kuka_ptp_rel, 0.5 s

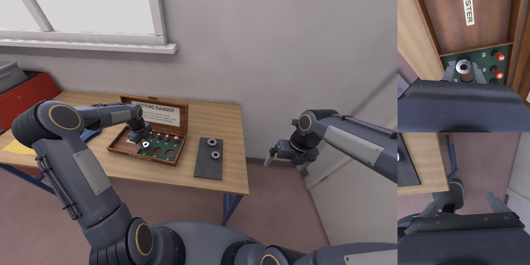R joints 1 5 3 109 -22 68 10, 378 -266 992, 0 0 -100, 0 -100 0, 110. L joints 24 35 11 87 -31 57 70, 499 367 857, 0 1 -100, 93 -36 0, 37. Torso joints 467. Base. Head 8 47. Camera 52 12 1480, 67 9 -73, 14 -99 0

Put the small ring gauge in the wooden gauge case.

L: PTP_REL {A1 0.17, A2 1.47, A3 -0.67, A4 0.52, A5 -0.55, A6 -2.09, A7 0.38}
L: GRIP(27.4)
